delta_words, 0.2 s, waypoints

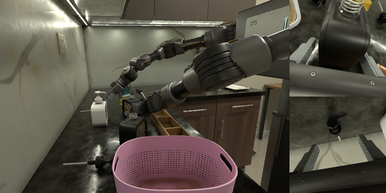R -235 254 956, -69 70 -16, 22 -1 -98, 85. L -58 285 809, -50 44 75, 83 -1 55, 90. Camera 331, -1 25 97, 100 3 0

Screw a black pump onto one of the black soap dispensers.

R left 6 down 17 away 3 tipaway 0 L right 0
